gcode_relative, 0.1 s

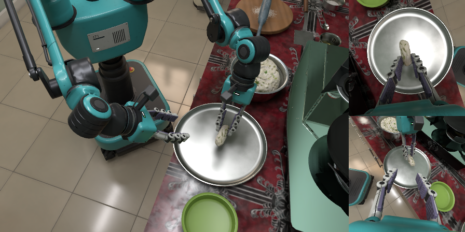R 744 1 179, 0 73 -68, 100 0 0, 55. L 751 168 66, 23 -30 -93, -80 -60 0, 25. Camera 1085 -174 812, -49 24 -83, 44 90 0

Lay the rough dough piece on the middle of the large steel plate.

T2 G91 G1 X0.0 Y0.3 Z-4.0 A0.0 B0.0 C0.0 S24.7
